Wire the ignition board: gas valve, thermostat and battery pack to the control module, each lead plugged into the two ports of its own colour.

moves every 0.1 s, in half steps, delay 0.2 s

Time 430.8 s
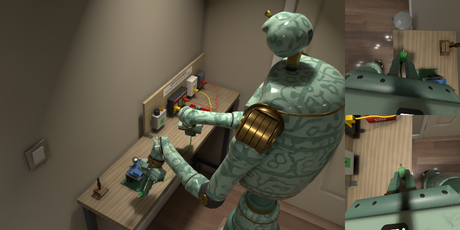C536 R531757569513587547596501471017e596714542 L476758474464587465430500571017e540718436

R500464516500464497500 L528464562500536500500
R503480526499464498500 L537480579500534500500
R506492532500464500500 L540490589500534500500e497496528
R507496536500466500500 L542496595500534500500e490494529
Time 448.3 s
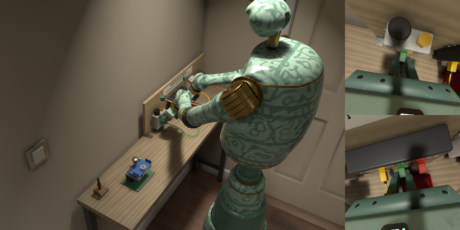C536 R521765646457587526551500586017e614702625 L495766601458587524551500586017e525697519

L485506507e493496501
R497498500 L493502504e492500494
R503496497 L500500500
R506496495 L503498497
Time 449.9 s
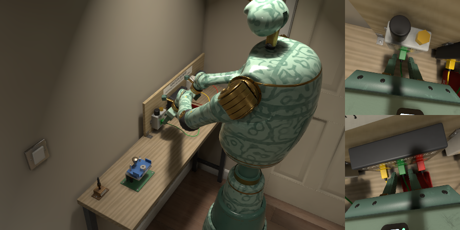C536 R523762645457586526552500586031e618701625 L497763600457587525551500586031e524698516

R551440467 L551440467
R557442465499500498511 L555444463498500501511e514526470
R552452466 L551452467e517522477
R540464473 L539464475e520518486
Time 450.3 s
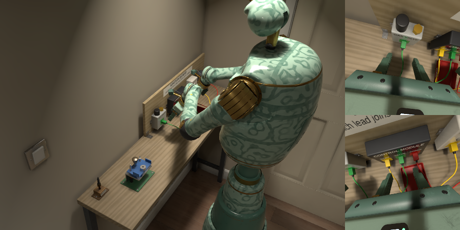C536 R533750639457586526551500586066e628697629 L507751594458587526551499586066e524704509

R522480486 L522480486e513510494
hold
hold
hold
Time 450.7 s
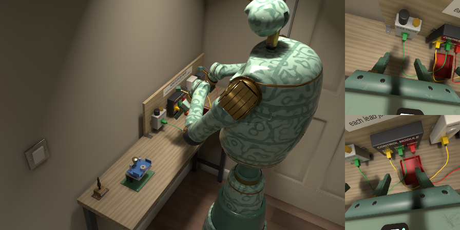C536 R540743634457587526552500586066e635693632 L514744590457587526551500586066e527708505

hold
hold
hold
hold
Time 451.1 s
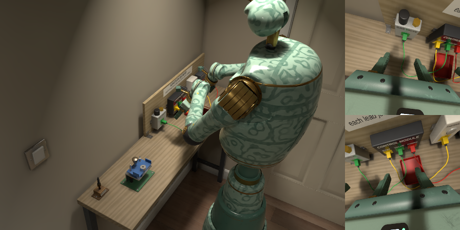C536 R540743634457587525552500586066e635693632 L514744590457587525551500586066e527708505

hold
hold
hold
hold
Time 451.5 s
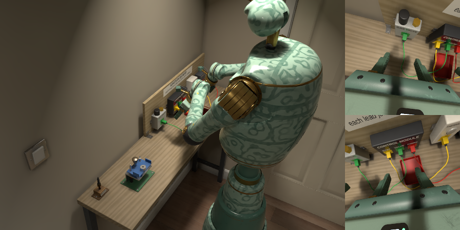C536 R540743634457587525552500586066e635693632 L514744590457587525551500586066e527708505

hold
hold
hold
hold
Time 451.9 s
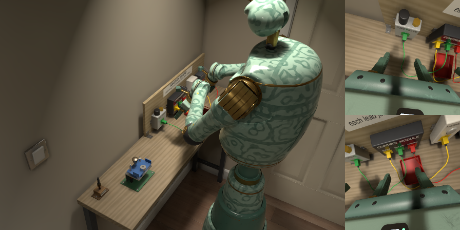C536 R540743634457587525552500586066e635693632 L514744590457587525551500586066e527708505

done
